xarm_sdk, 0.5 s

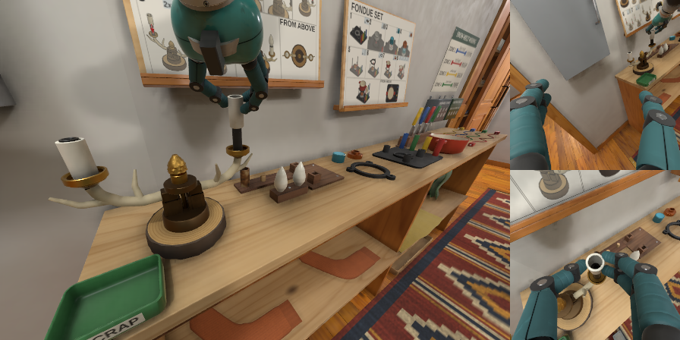R 470 -165 1057, 66 -41 -63, -54 -84 -2, 19, tips 0 -19 145, 12 17 147, -12 17 146. L 169 443 1155, 88 -43 -20, -47 -78 -41, 126, tips 0 75 145, 12 -74 147, -12 -74 147. Base. Head -29 25. Camera 188 -45 1070, 79 -45 -42, -49 -87 0
right.set_servo_cartesian([470.2, -165.1, 1057.0, -178.2, -51.3, -34.0])
right.set_gripper_position(125)
right.move_thumb(0.0, -18.7, 144.9)
right.move_index(11.5, 17.2, 146.7)
right.move_middle(-11.5, 16.6, 146.2)
left.set_servo_cartesian([168.9, 443.0, 1155.2, -116.4, -62.9, -92.1])
left.set_gripper_position(850)
left.move_thumb(0.0, 75.1, 145.5)
left.move_index(11.5, -74.1, 146.5)
left.move_middle(-11.5, -74.1, 146.5)
base.move(0.0, 0.0, 0.0)
head.move(-29.4, 24.7)

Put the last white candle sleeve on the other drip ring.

right.set_servo_cartesian([475.6, -167.7, 1049.7, -178.9, -41.3, -33.5])
right.set_gripper_position(25)
right.move_thumb(0.0, -12.2, 142.5)
right.move_index(11.5, 10.3, 144.6)
right.move_middle(-11.5, 11.5, 144.6)
left.set_servo_cartesian([168.9, 442.8, 1155.3, -116.4, -62.9, -92.1])
base.move(0.0, -0.2, 0.0)
